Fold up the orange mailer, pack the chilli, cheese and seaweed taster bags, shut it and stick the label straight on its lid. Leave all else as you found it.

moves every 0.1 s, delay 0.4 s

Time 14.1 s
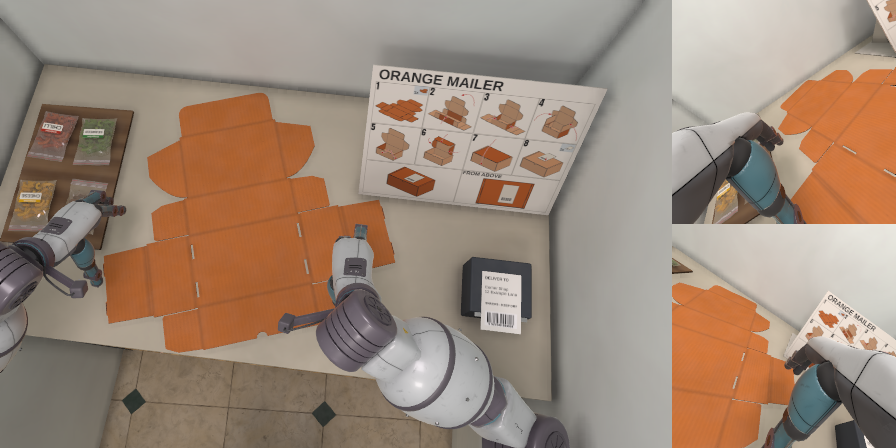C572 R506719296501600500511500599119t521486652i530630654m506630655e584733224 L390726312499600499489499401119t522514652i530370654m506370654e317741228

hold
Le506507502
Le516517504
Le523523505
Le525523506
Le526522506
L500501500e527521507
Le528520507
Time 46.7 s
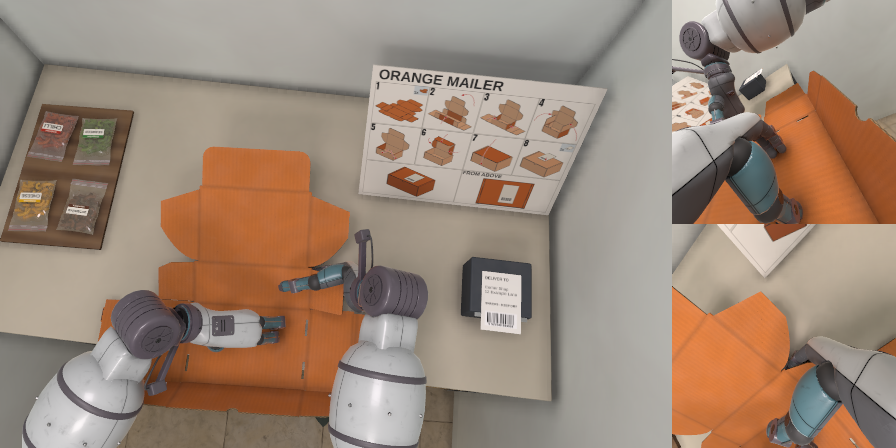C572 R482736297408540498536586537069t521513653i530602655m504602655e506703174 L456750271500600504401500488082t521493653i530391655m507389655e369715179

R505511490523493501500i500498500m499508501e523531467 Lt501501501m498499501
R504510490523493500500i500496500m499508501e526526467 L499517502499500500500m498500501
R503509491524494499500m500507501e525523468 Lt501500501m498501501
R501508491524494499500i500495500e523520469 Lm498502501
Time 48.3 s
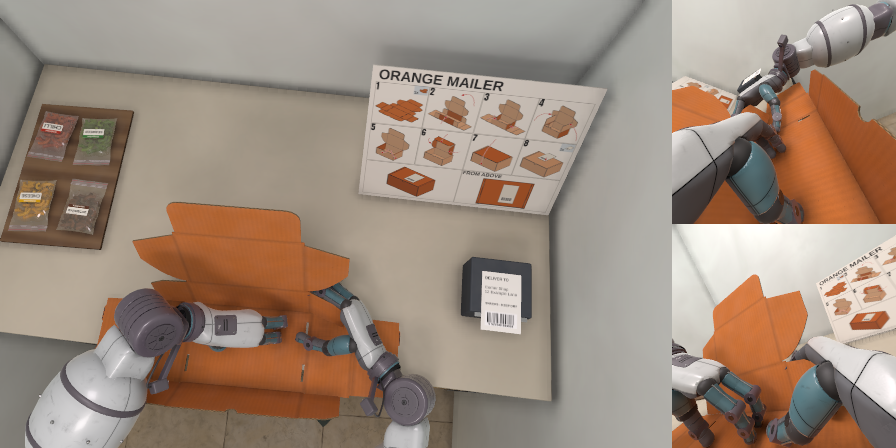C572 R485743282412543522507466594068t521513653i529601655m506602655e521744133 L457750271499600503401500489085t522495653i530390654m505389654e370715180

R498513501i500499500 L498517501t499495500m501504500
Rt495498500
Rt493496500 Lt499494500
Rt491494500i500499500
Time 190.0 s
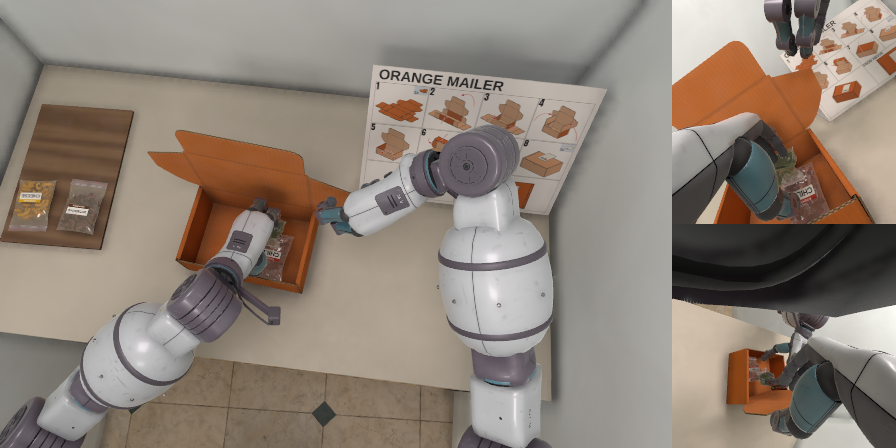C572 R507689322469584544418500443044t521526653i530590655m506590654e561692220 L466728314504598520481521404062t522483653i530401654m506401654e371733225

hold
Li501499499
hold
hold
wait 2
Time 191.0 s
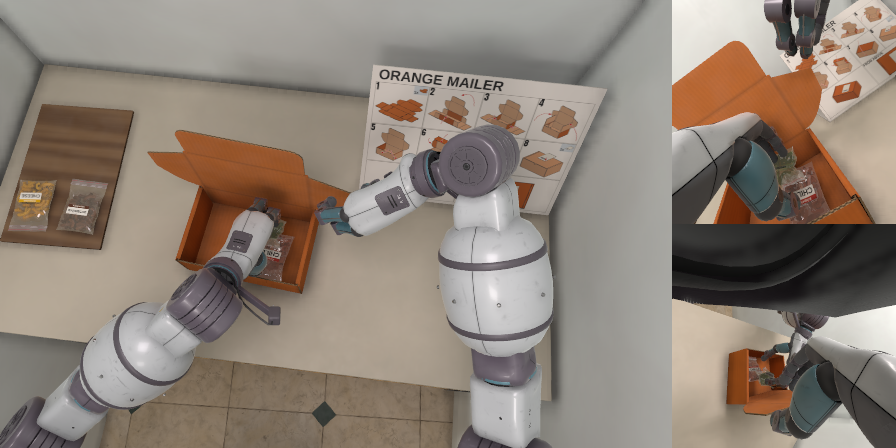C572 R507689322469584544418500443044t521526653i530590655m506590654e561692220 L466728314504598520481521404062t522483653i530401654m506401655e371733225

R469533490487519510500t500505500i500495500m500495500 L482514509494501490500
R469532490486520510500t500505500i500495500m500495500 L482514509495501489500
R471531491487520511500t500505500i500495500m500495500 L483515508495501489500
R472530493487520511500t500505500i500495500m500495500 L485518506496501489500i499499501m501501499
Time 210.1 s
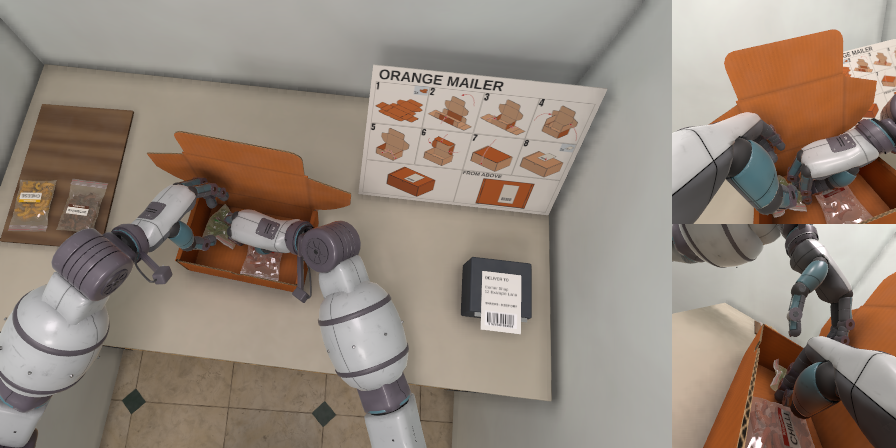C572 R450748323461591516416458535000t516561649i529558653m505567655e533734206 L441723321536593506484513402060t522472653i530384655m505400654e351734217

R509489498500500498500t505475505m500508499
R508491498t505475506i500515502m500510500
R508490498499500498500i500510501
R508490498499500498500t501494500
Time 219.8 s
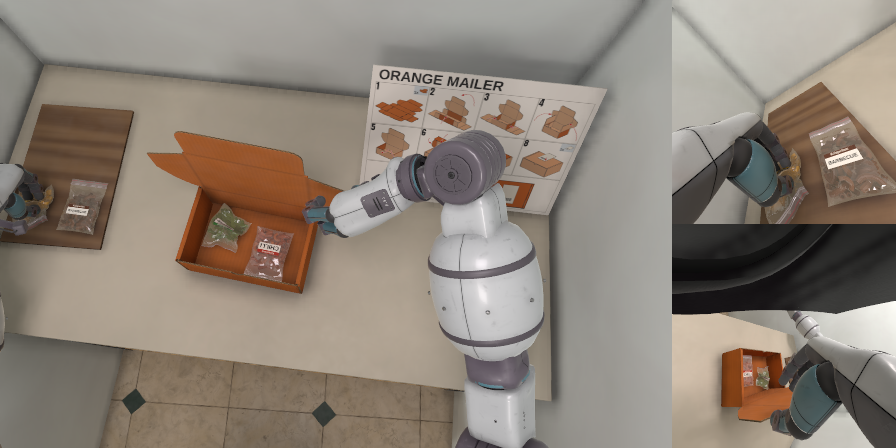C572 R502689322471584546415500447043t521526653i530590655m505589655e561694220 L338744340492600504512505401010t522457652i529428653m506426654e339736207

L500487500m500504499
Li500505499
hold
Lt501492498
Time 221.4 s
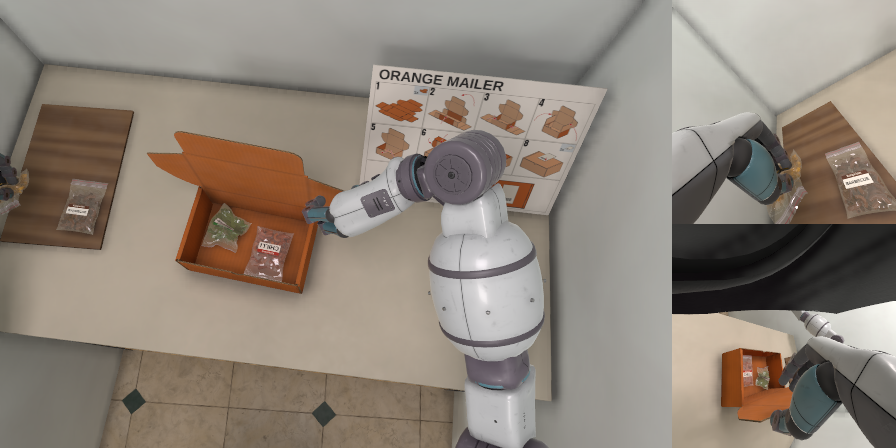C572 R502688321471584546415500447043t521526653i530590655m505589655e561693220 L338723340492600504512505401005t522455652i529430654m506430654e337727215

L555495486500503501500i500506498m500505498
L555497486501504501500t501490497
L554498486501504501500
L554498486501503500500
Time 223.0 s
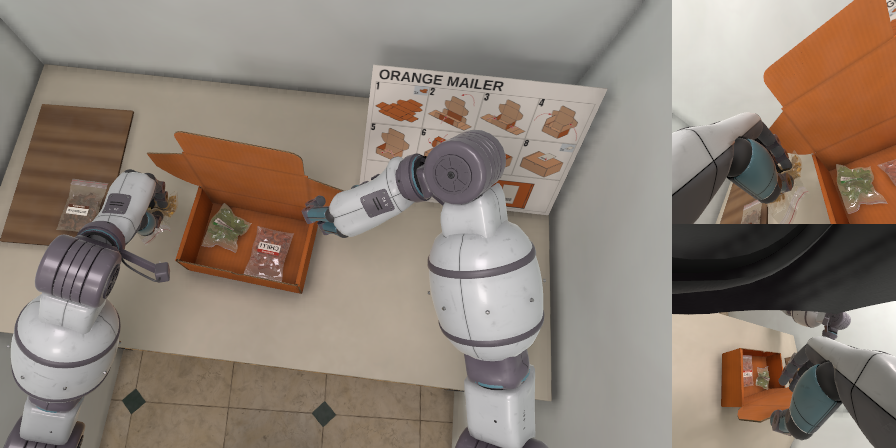C572 R502689322471584546415500447043t521526653i530590655m505589655e561693220 L422709323496597522498522402004t522455653i530430654m506431654e370738219

L540528495e508507493
L529540499498501499500e498504495
L514551502494501500500e489502496
L502550505493500501500e491504493
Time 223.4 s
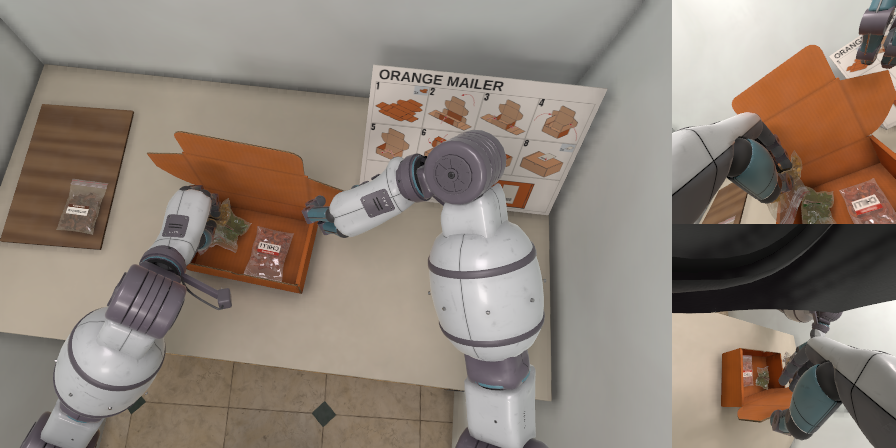C572 R502689321471584546415500447043t521526653i530590655m505589655e561693220 L446712319501595532497532405004t522455653i530430654m506431654e376740219

L499544504493500501500e498506492
L499531502494500501500e500505494
L500514500497500500500i500506498e500502497
hold
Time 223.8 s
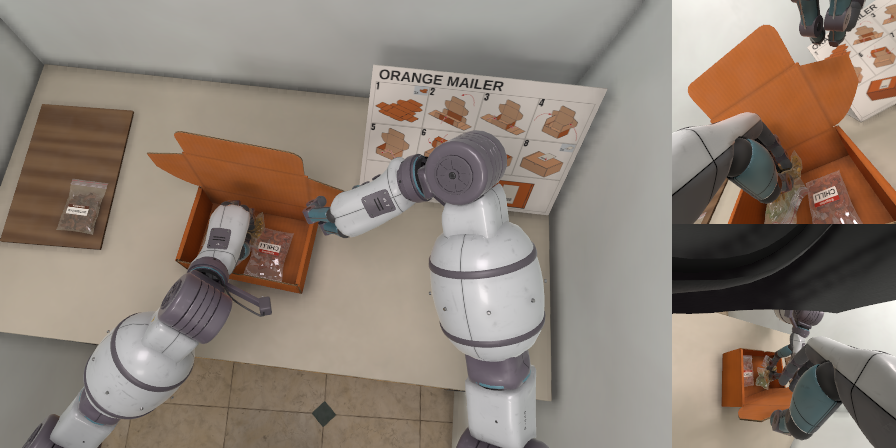C572 R503688322471584546415500447043t521526653i530590655m505589655e561693220 L457730319502596528496528404004t522455653i530430654m506431654e376741217

hold
L499500500
hold
hold
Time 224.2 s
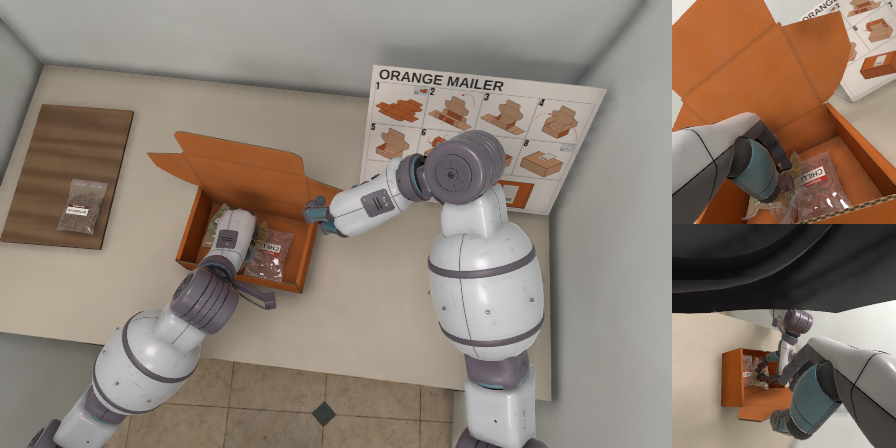C572 R503688322471584546415500447043t521526653i530590655m505589655e561693220 L456741319501598521496521402004t522455653i530431654m506431654e375743214

hold
hold
hold
L500499500500500501500t500491497
L500498499t500498499i500498500m500497500
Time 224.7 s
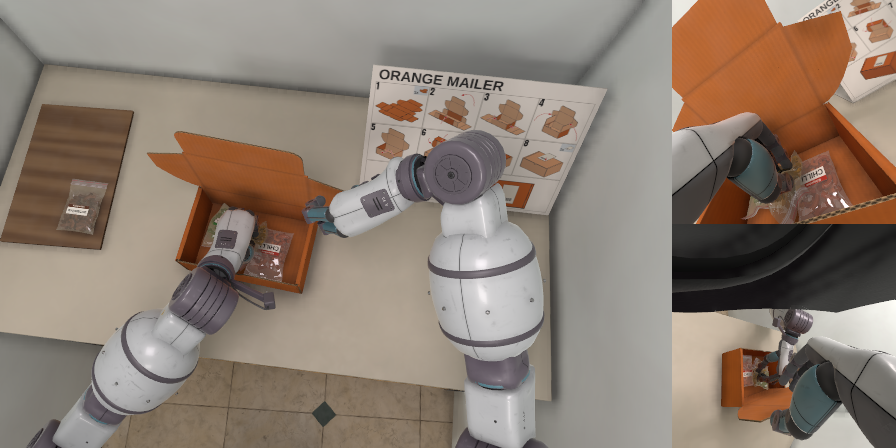C572 R502689322471584546415500447043t521526653i530590655m505589655e561693220 L456741319501598521496521402004t522455653i530431654m506431654e375743214

L500499499500500502500t500511500i500487501m500486500
Lt500518501i500480501m500486500
L500500500500500502500t499519501i500482501m500484500
Lt499511500i500490500m500489500
L500496499t500504500i500497500m500492500
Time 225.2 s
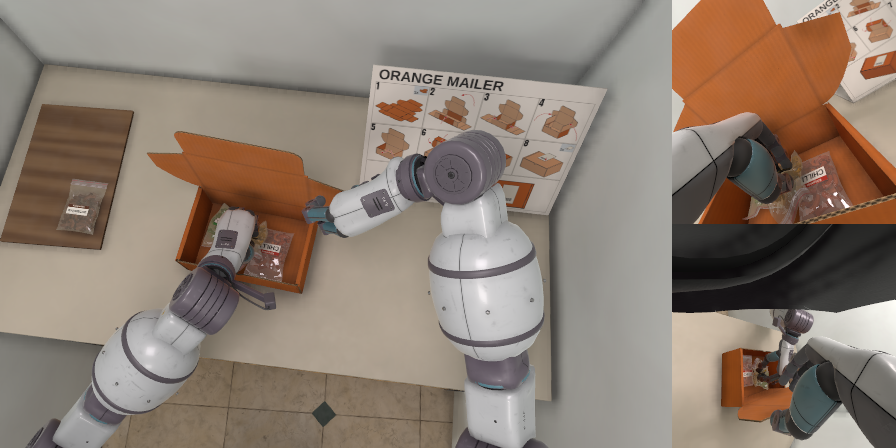C572 R502689322471584546415500447043t521526653i530590655m505589655e561693220 L456741319500598521496521402006t522455653i530429654m506429655e375743215

L500492498m500497500
L500490497m500501500
L500489497m500501500
L500481498
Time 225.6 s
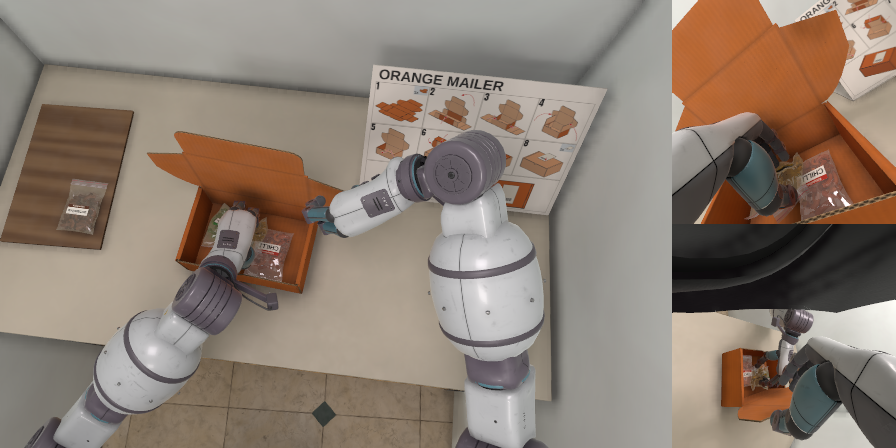C572 R502689322471584546415500447043t521526653i530590655m505589655e561693220 L456740319498598521496521402043t521474653i530410655m506411654e375742215

L500472499
L500468498
L500471498
L500482499
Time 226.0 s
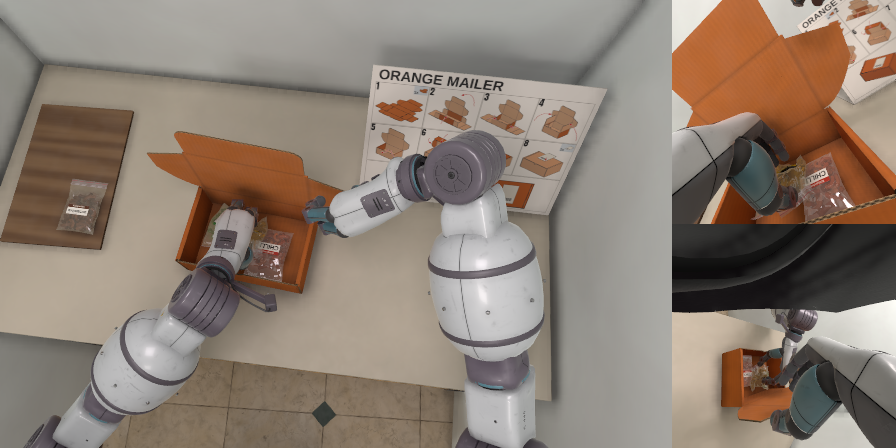C572 R502689322471584546415500447043t521526653i530590655m505589655e561693220 L456736318498598521496521402044t521474653i530410655m506410654e376741216

Le499496505
hold
L499500501
L499498501501502501500
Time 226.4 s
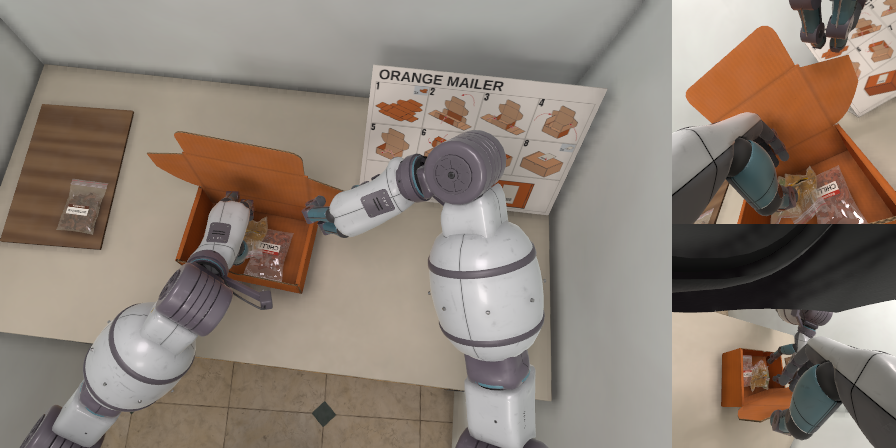C572 R502689322471584546415500447043t521526653i530590655m505589655e561693220 L456723317498598522496522402044t521474653i530410655m506410654e378738221

L493494503503511502500
L486489506506522504500
L481487508507527505500
L481487508507529505500
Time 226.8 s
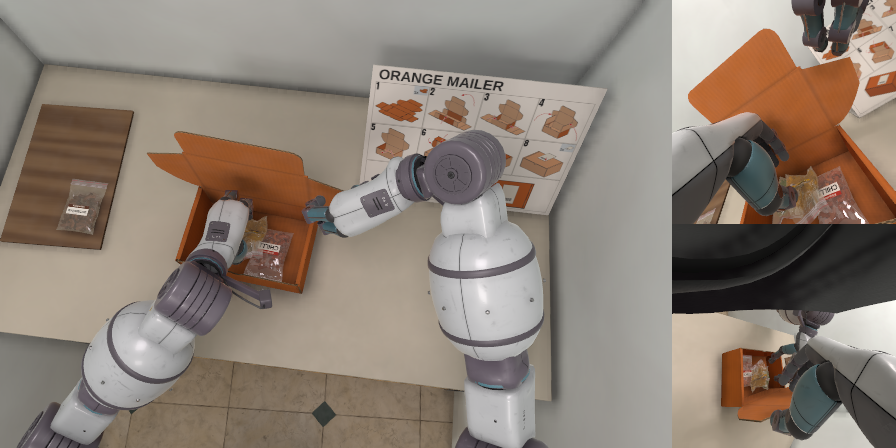C572 R502689322471584546415500447043t521526653i530590655m505589655e561694220 L455723317497598522495521402044t521474653i530410655m506410654e378737222

L482487508507529504500
L482486508507529504500
L482487508507529504500
L482487509507528504500
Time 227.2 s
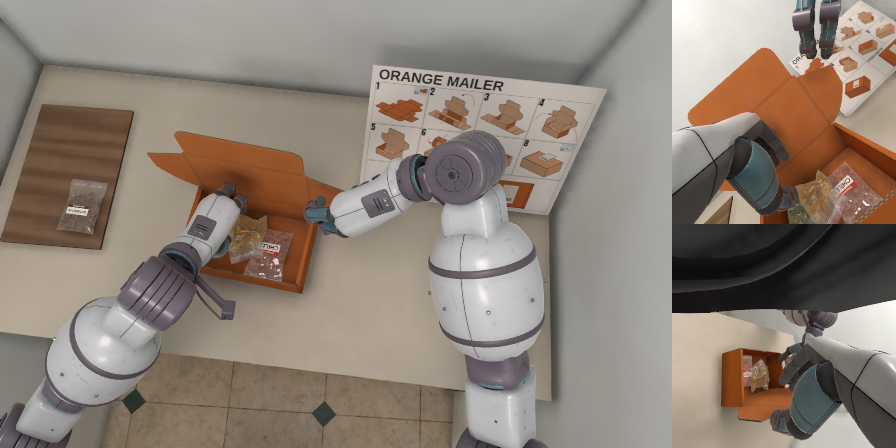C572 R502688322471584546415500447043t521526653i530590655m505589655e561694220 L450718320499595530463528411044t521474653i530410655m506410654e365734223

L481487509507528505500
L481486509507529505500
L482486509507529504500
L482487509506529504500
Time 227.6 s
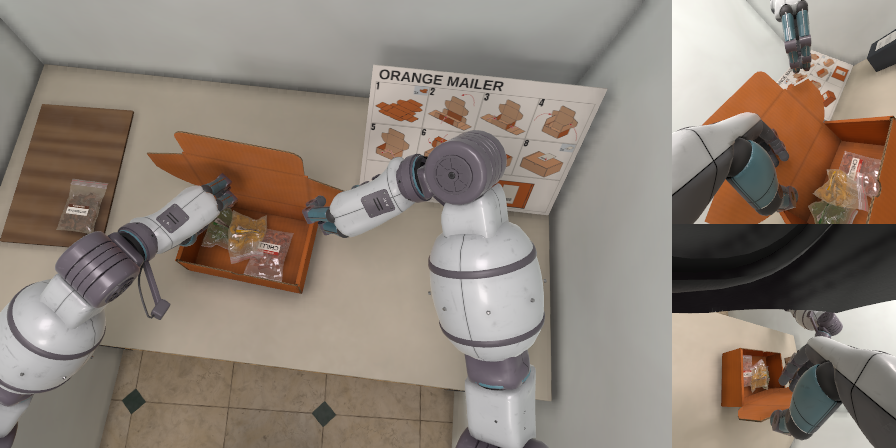C572 R503689322471584546415500447043t521526653i530590655m505589655e561693220 L443713324506592539427531439044t521474653i530410655m506410654e346725223

L482487509506529505500
L482486510507528505500
L482487510507528505500
L482487510507529505500
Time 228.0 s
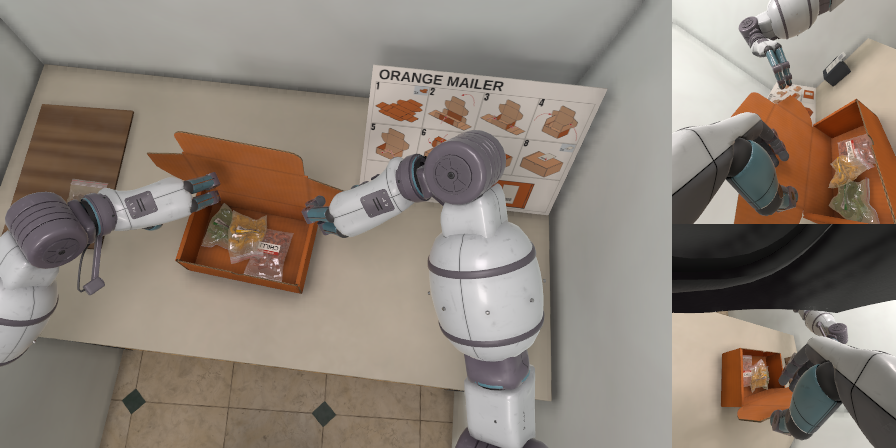C572 R502689322471584546415500447043t521526653i530590655m505589655e561693220 L435707328517588544407529478044t521474653i530410655m506410654e333713226

L482487510507529506500
L483487510506528506500
L483487510506528506500
L483487510507528506500
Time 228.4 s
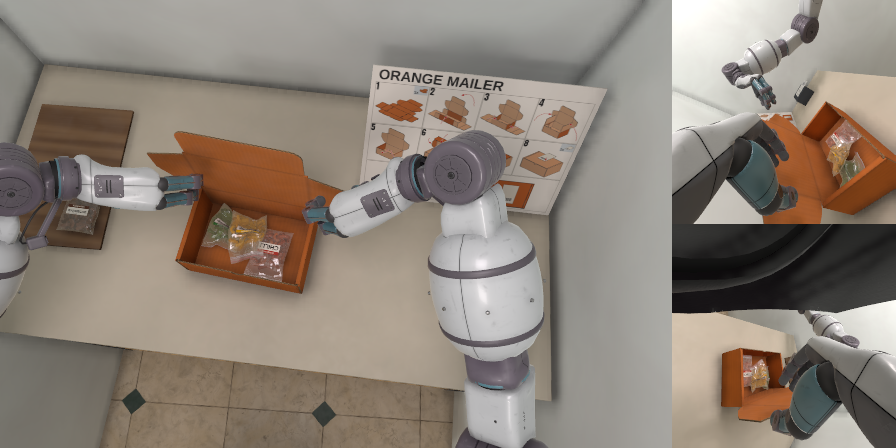C572 R502689322471584546415500447043t521526653i530590655m505589655e561694220 L428701332529585544405521522044t521474653i530410655m506410654e332704231

L483487510507528507500
L485487509506526507500
L490491505504516504500
L497497502501506502500
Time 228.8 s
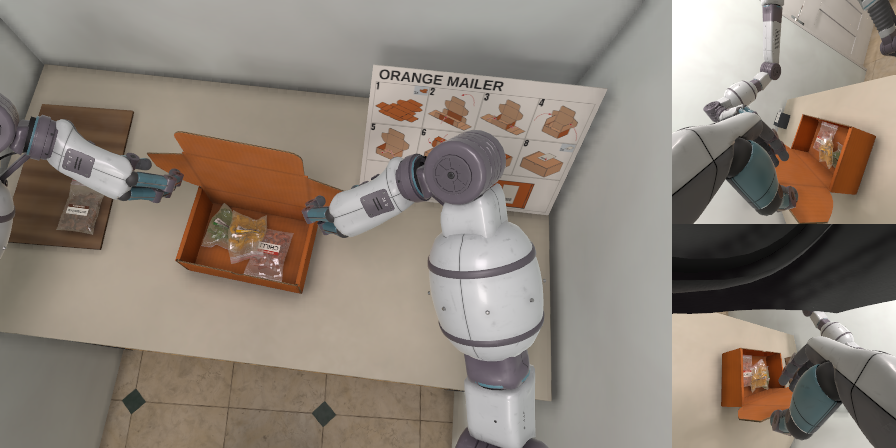C572 R502689322471584546415500447043t521526653i530590655m505589655e561693220 L420695336540583538422510561044t521474653i530410655m506410654e339693241

L499501500
hold
hold
hold
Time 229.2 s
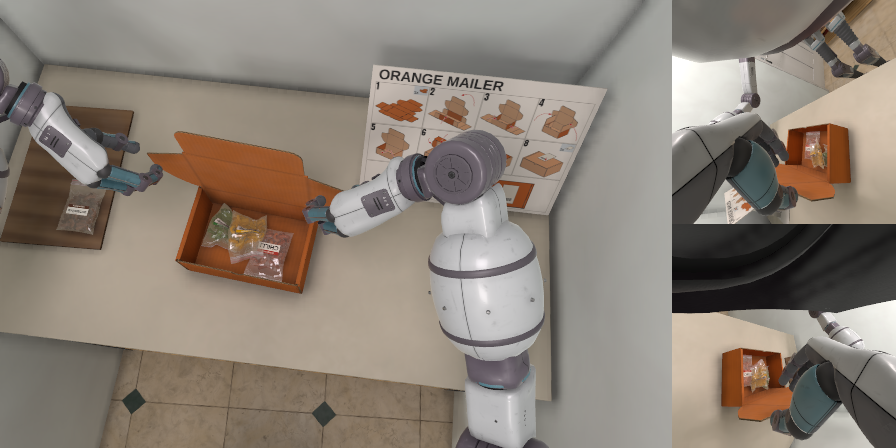C572 R503689322471584546415500447043t521526653i530590655m505589655e561693220 L415691338546583531443501582044t521474653i530410655m506410654e346681249

R491503510 L512503506
R482507520 L524506511
R480512523 L528512513
R484517520 L522518511
R490524511 L512525505
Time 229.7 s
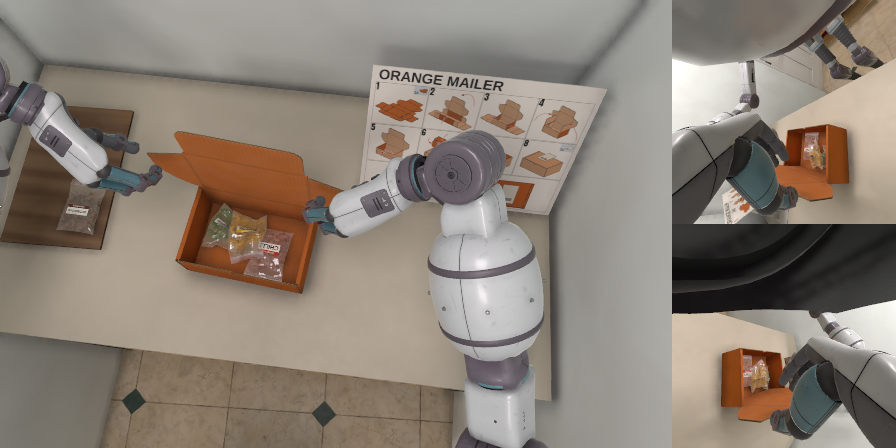C572 R502689322471584546415500447043t521526653i530590655m505589655e561693220 L415691338545584531444500583044t521474653i530410655m506410654e347681249

R496527502501502499500 L504527500501498500500e497512495
R496518498501511499500 L502518497501489500500e483518489
R494504497501521500500 L503504495500479500500
R494500493500525500500 L502500492499474500500
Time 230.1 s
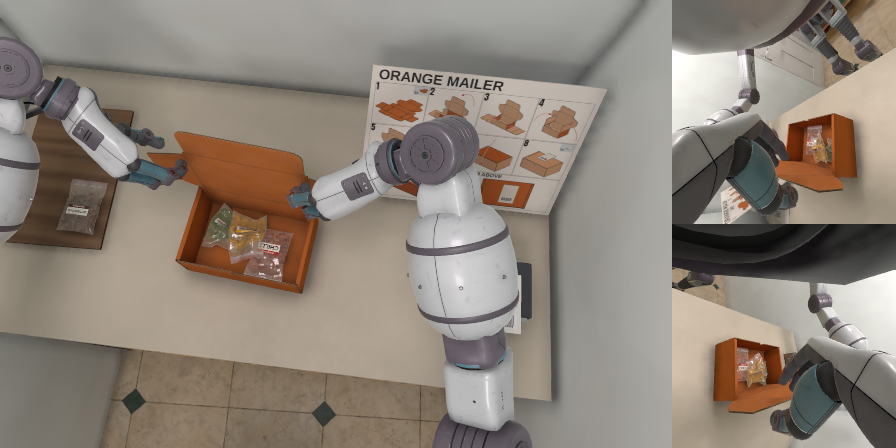C572 R495693330471584545415499447043t521526653i530590655m505589655e553693225 L425696343545584530444501583044t521474653i530410655m506410654e356680253

R495499491499526500500 L501498490499474500500
R494499492498526500500 L502499489499474500500
R493500493499526501500m500499500 L503499490499474500500
R491500493499526501500 L505500490498474500500m500502500
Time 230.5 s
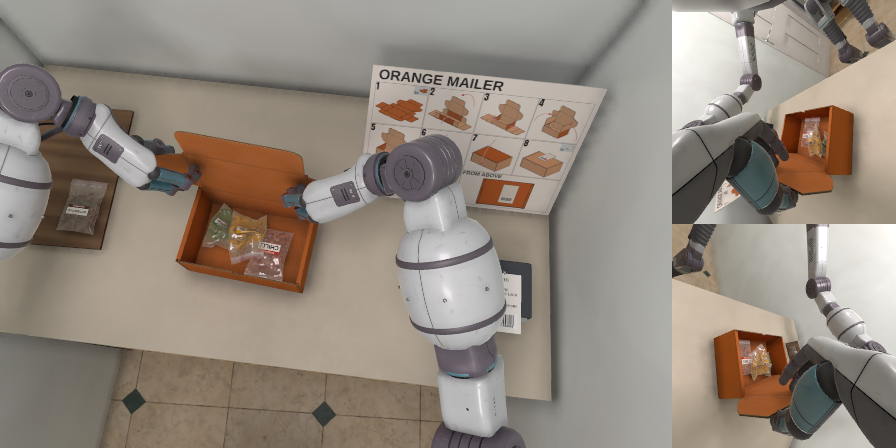C572 R493701331479584550408500461043t521526653i530590655m505590655e555699221 L427704343539584537431500572044t521474653i530410655m506410654e351688248

R491500494499525501500t502501500 L506500491498474499500t502498500
R490500496499525501500m500499499 L507500492499474499500m499502500
R489500497498526500500t503501500 L508500493499474500500m499502500
R487500497498526500500 L510500492499474500500
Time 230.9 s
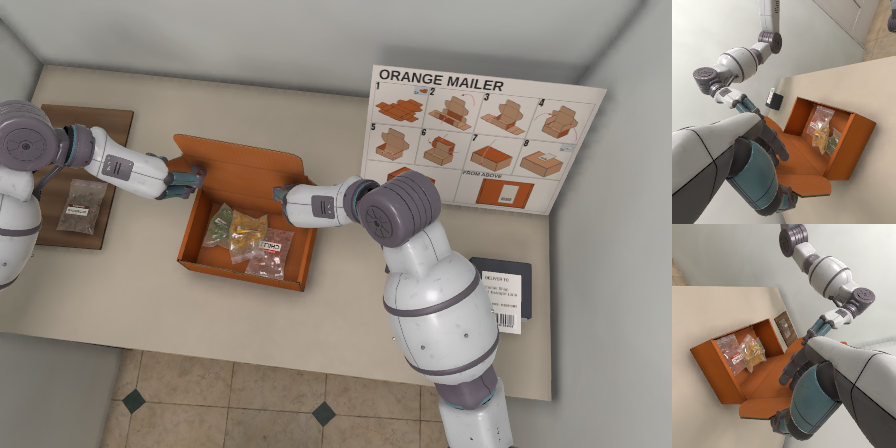C572 R491701328500585552400500500044t520525653i530590655m506591655e559705214 L427704339520585548409499541045t520475653i530410655m506408655e340695241

R485500498499525501500 L513500492498475499500
R478500500498522501500 L519500491498478499500t502498500
R477500502498516501500t502502500m500502501 L522499493498484499500t503498500
R496500500500499500500 L504499498500502500500
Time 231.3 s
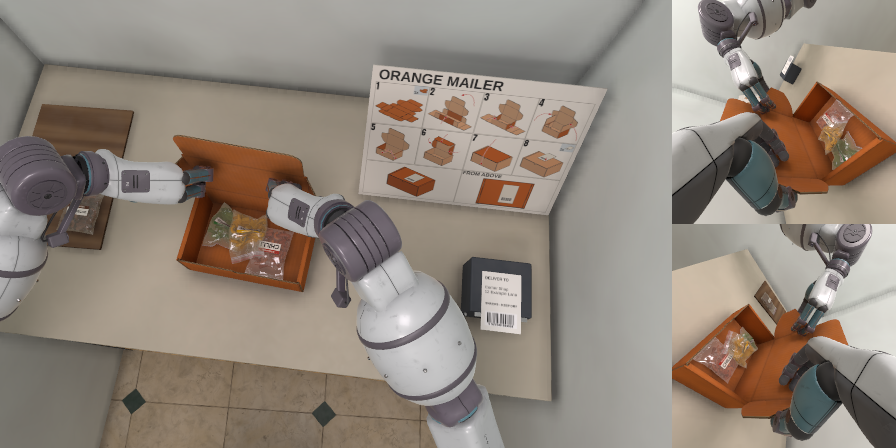C572 R488701325519587546407500538044t520525653i530590655m506589654e558708213 L430704336501587550400499502044t520474653i530410655m506410655e336698237

R518500497502481499500t502502500m500502501 L482500504502519501500m500498500
R525499496502473498500 L476500506502526501500
R520499497501472497500t501502500 L483499505502528501500
R517500497500473495500 L484499504502527505500t500499499
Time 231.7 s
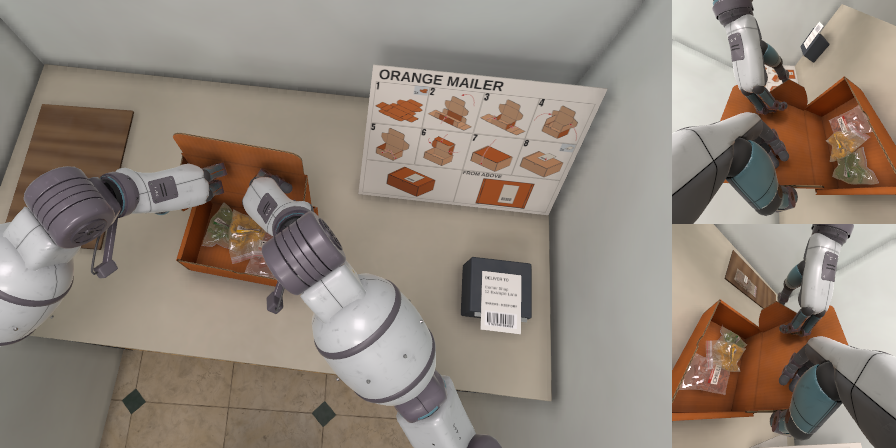C572 R480701324531588536424500565043t521525653i530590655m506588654e549710218 L436703332486588545404500471043t521474653i530410655m506412654e340700238

R516500495499474492500t500501500 L483499502503526508500
R515499493498474491500t499499500 L483499500503526509500t499501500
R514498492498476491500 L484498499503524509500t498501500
R509498495499485494500 L490498499501515506500
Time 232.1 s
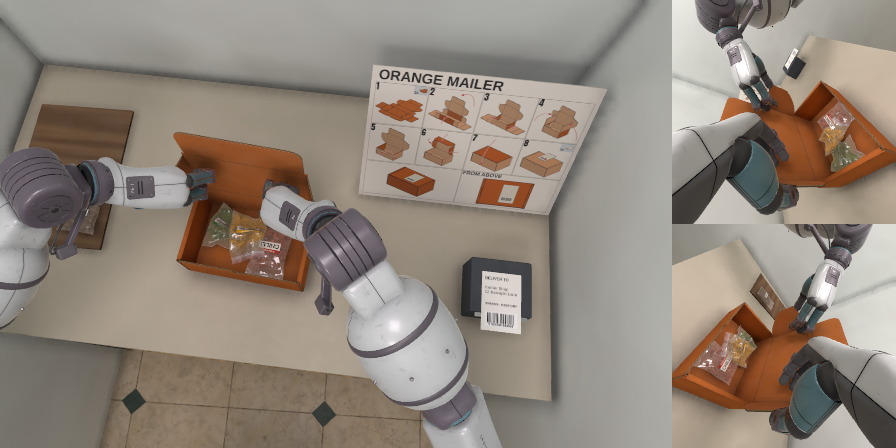C572 R487701323520586547407502536043t523526653i530590655m506590655e559708213 L429703334501586550400499504043t523473653i530410655m506410654e334698236

R503499498t499499500 L496499499500505503500
L500501500
hold
hold
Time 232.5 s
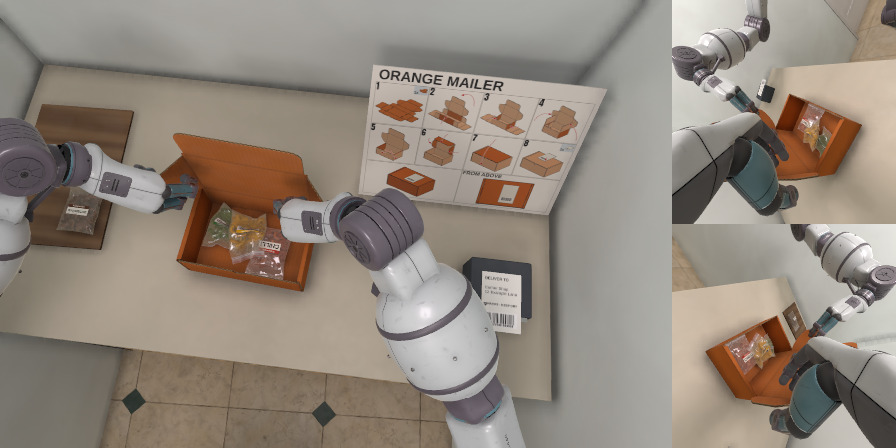C572 R494700321512584552401514499043t522527653i530590655m506590655e564701213 L423703334511584552410486541043t522473653i530410655m506410654e334692239

hold
R497503482498501501500t500503500i500496500m500496500
R491507467496503502500t500507500i500493500m500493500
R480516473492507505500t500510500i500490500m500490500
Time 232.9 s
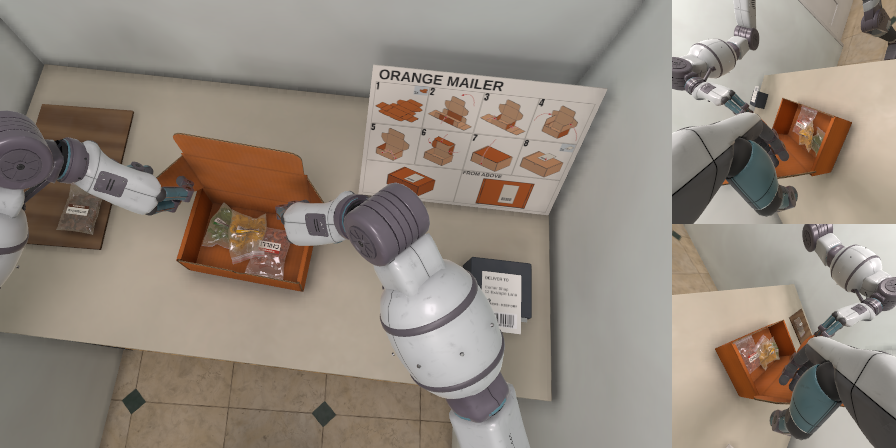C572 R494700321511585552402516494043t522526653i530590655m506590655e565700213 L422702334511585552412483545043t521473653i530410655m506410654e334691239

R470523487488510507500t500511500i500489500m500489500 L500499499
R464530497485511508500t500510500i500495500m500495500
R465532501485511508500t500503500i500495500m500495500
R469534503486510506500t500503500m500497500
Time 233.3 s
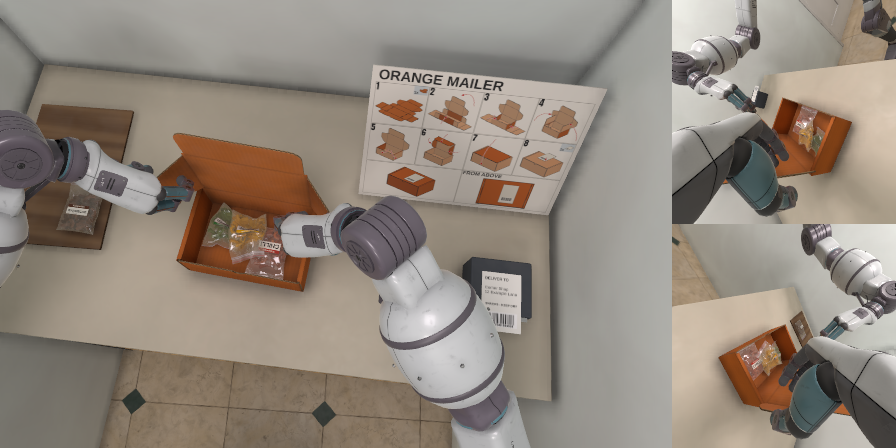C572 R493702313511586550401515496037t522529653i530586655m506587655e567702210 L422703335511585552412483545043t521473653i530410655m506410654e334691239

R475537504488509505500t500505499i500494499m500497499
R479540505489508503500t499500500i500499500m500499500
R483541506490506501500t499500500
R490532505
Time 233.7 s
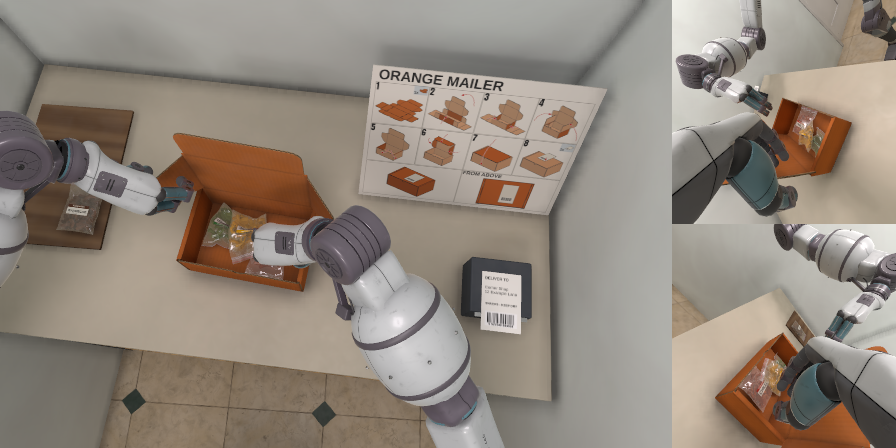C572 R478714309507595529401504510017t522540653i530577655m506578655e558709212 L421703334511585552412483545043t521473653i530410655m506410654e334691239

R497522502499501500500
R501516500
R501516499
R500516499
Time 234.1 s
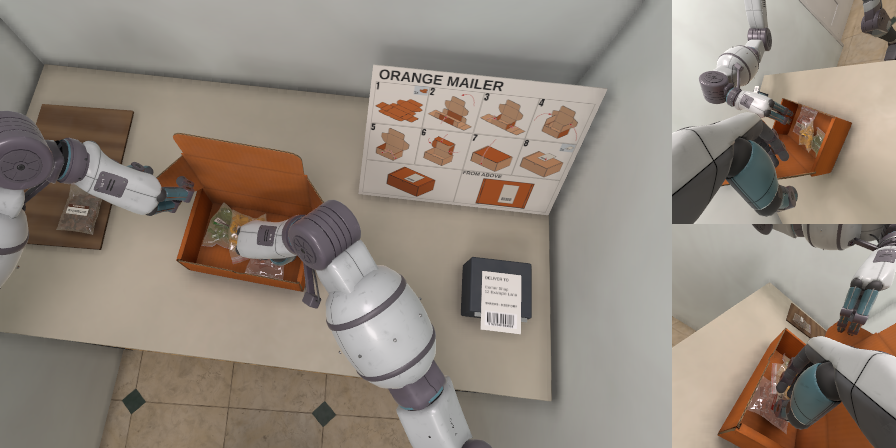C572 R469731311505599511402503521013t521541653i530574655m506575655e548715214 L422702334511585552412483545043t521473653i530410655m506410654e334691239

R500516500
R501510505
R502503509
R502500510
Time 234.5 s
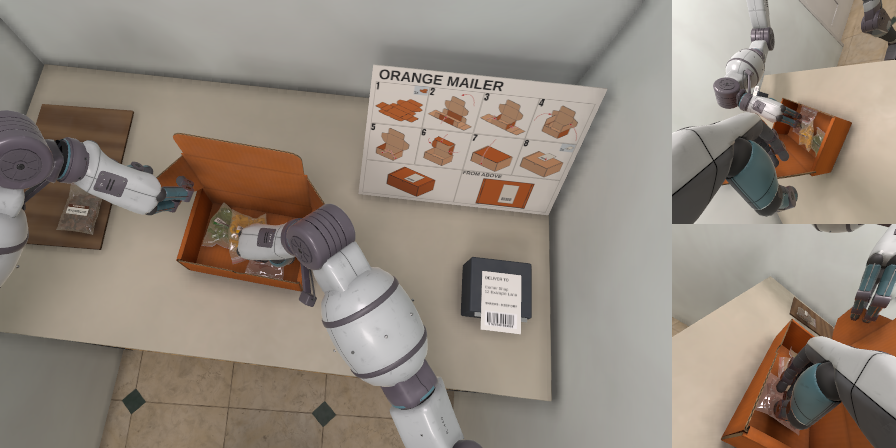C572 R468740311506599510403503522013t521541653i530574655m506575655e547718213 L422702334511585552412483545043t521473653i530410655m506410654e334691239

R502501510
R502501510
R502499510i499500500m499500500
R501491506
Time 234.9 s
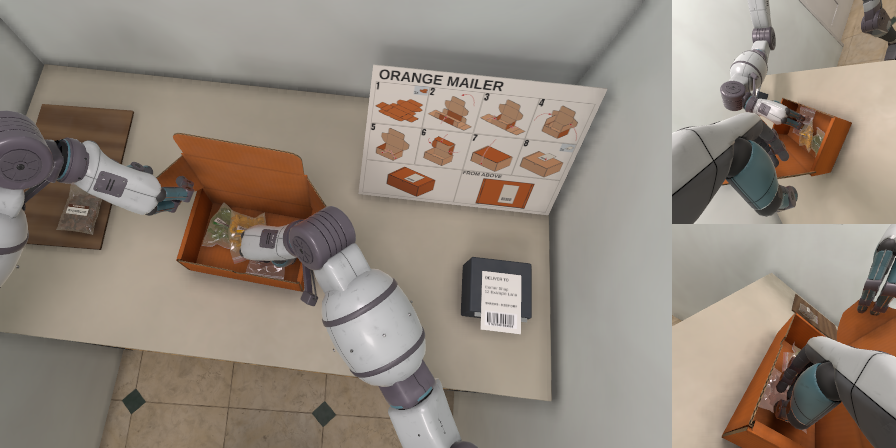C572 R468744313505599510403503522013t521541653i530574655m506575655e546719212 L422702334511585552412483545043t521473653i530410655m506410654e334691239

R500482501
R500477498
R500479498m501500500
R500488499i501500500
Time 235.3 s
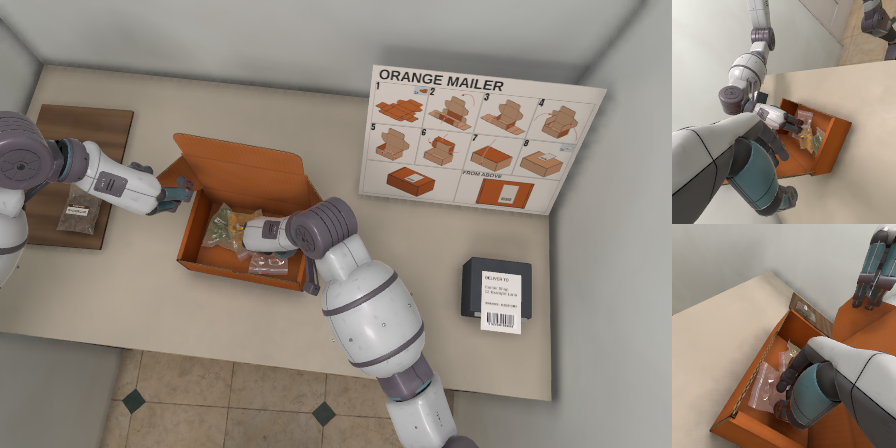C572 R469744317505599510402503522013t521541653i530574655m506575655e544718215 L422702334511585552412483545043t521473653i530410655m506410654e334691239

R500496500
hold
hold
hold
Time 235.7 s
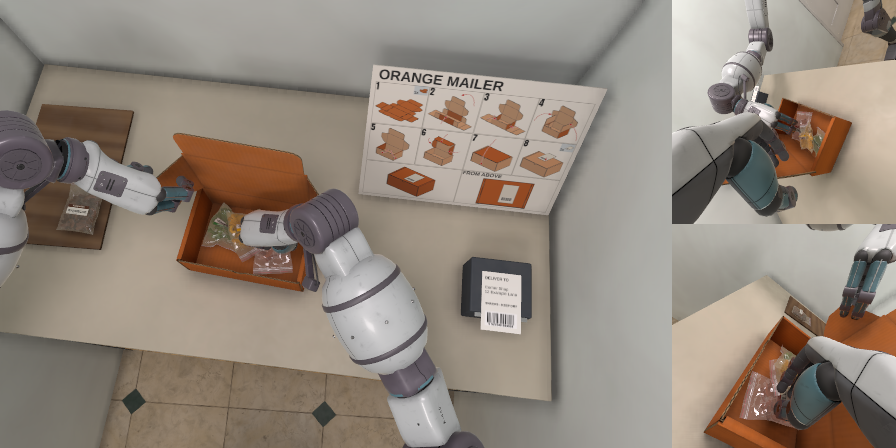C572 R469735317505599510403503522013t521541653i529574655m505575654e545715217 L422702334511585552412483545043t521473653i530410655m506410654e334691239

hold
hold
R500500499
hold
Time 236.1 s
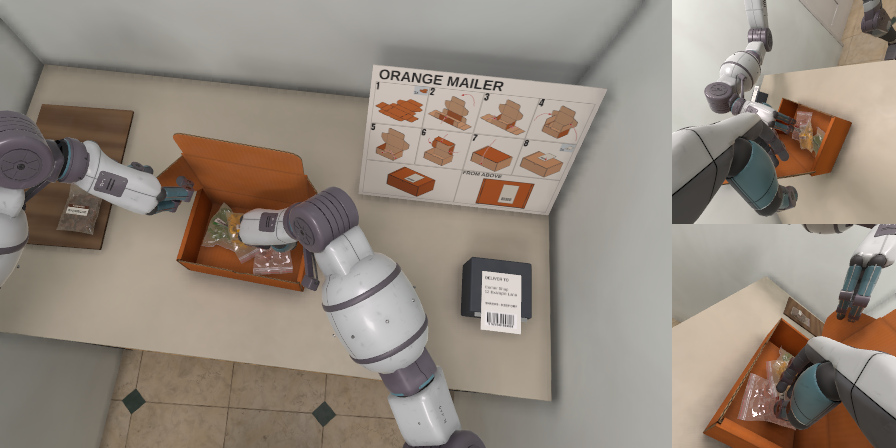C572 R469734317506599510403503522013t521541653i530574655m506575655e545714217 L422703334511585552412483545043t521473653i530410655m506410654e334691239

R500500500
hold
hold
hold
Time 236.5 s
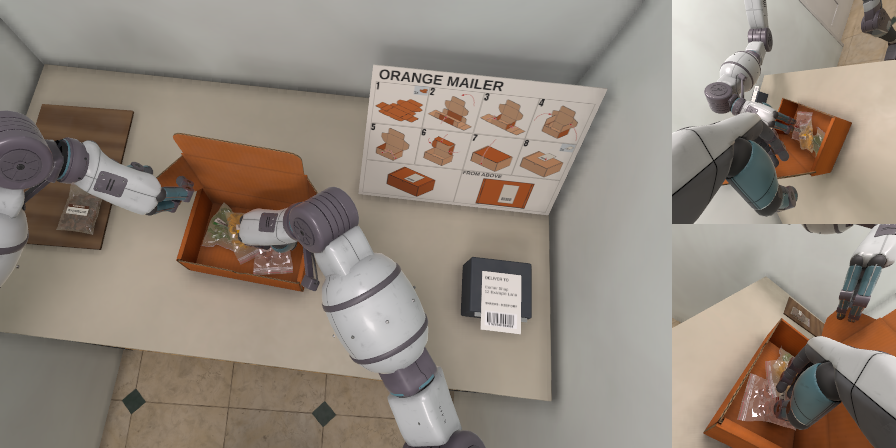C572 R469734317506599510403503522013t521541653i530574655m506575655e545714217 L422702334511585552412483545043t521473653i530410655m506410654e334691239

hold
hold
hold
R503484494504498500500t500498500i500503500m500503500
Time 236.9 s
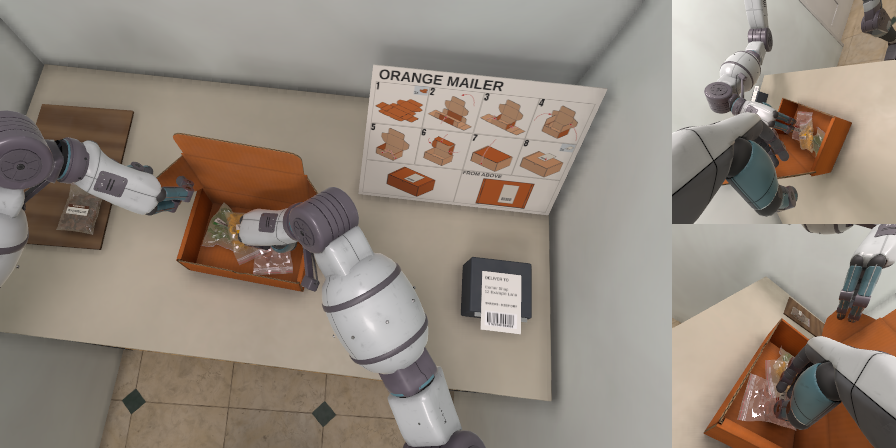C572 R469734317506599510403503522013t521541653i530574655m506575655e545714217 L422702334511585552412483545043t521473653i530410655m506410654e334691239

R506467488508496500500t500494500i500507500m500506500
R511461486510494499500t500491500i500510500m500509500
R514464487510493498500t500489500i500511500m500511500
R519468490510492496500t500490500i500509500m500510500
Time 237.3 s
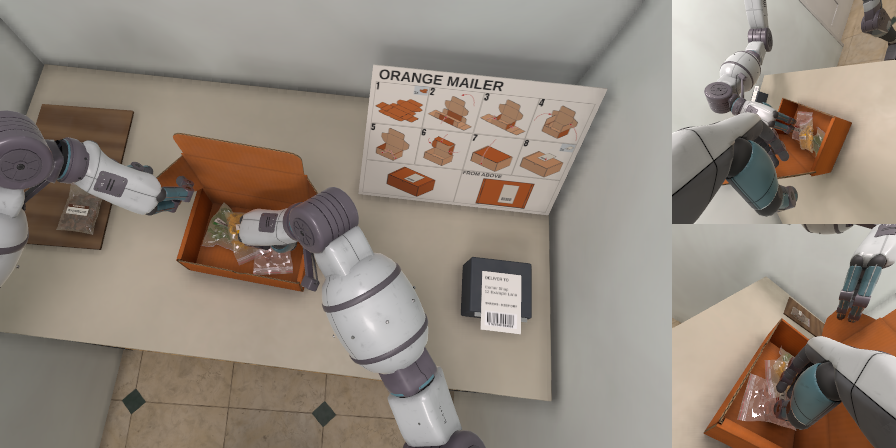C572 R469734317505599511402503522013t521541653i530574655m506575655e545714217 L422703334511585552412483545043t521473653i530410655m506410654e334691239

R525471493511490495500
R528474495511489494500
R530475495511489493500
R531475495511490493500
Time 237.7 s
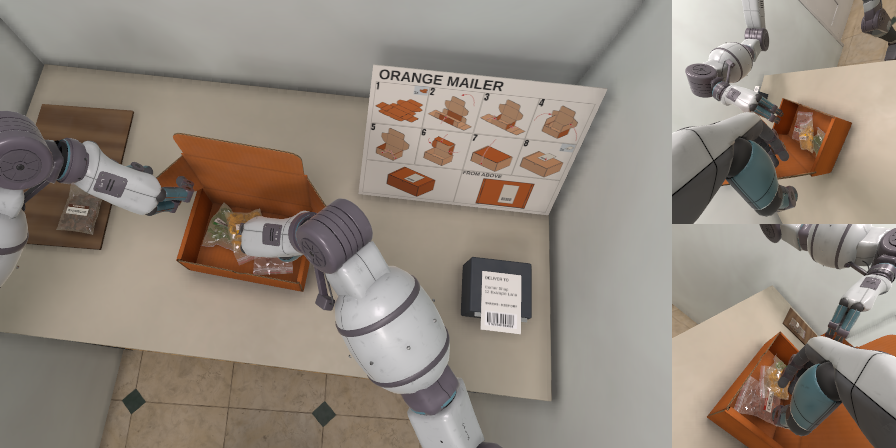C572 R474717311506596527401503513034t521531653i530586655m506586654e553712214 L422702334511585552412483545043t521473653i530410655m506410654e334691239

R529476497511490494500
R520486509507494496500
R509496523
R502501529
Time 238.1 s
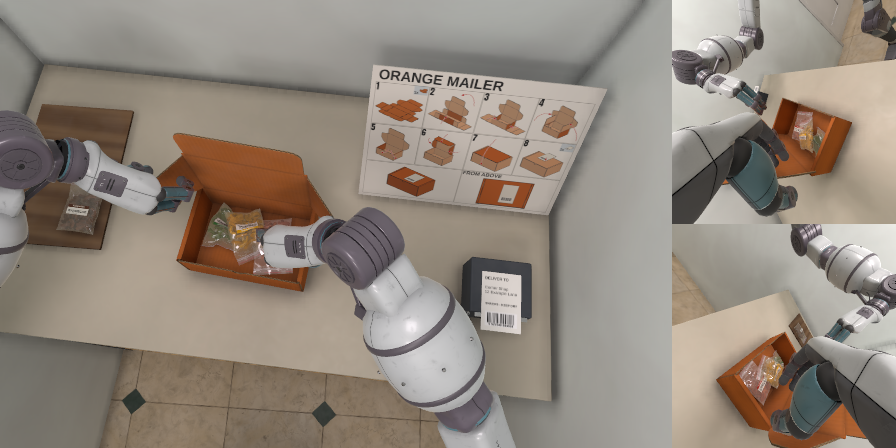C572 R487705310509589545401511498043t521526653i530589655m506590655e563706210 L422702334511585552412483545043t521473653i530410655m506410654e334691239

R501501528
R501501516
R501499504
R501498499
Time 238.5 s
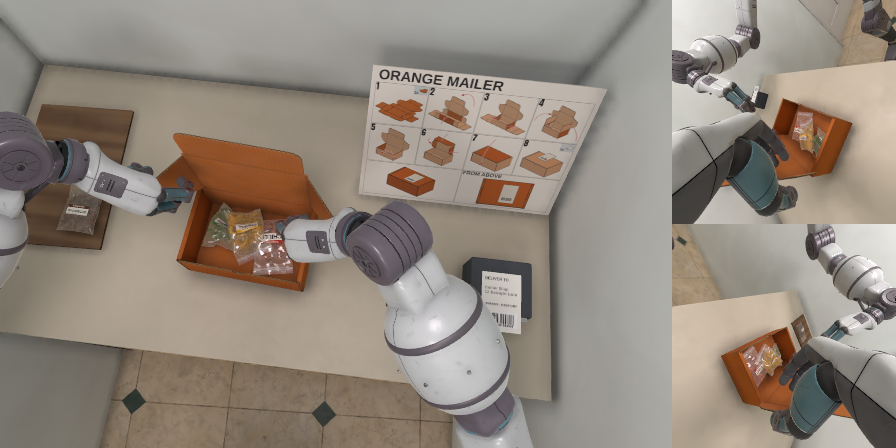C572 R494700316509585553402516492043t521526653i530589655m506590655e567702210 L422702334511585552412483545043t521473653i530410655m506410654e334691239

hold
hold
Le507509500
Le516520500
